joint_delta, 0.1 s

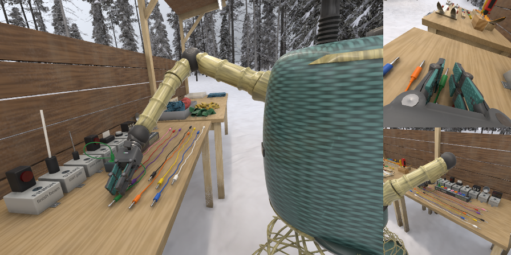R joints 119 23 43 110 39 -24 55, 658 141 45, -8 88 -47, 100 8 -1, 22. Torso joints 495. Base. Camera 251 591 368, 28 -92 -26, -96 -26 -9

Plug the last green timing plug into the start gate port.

R482502503497500509486500 B500500500
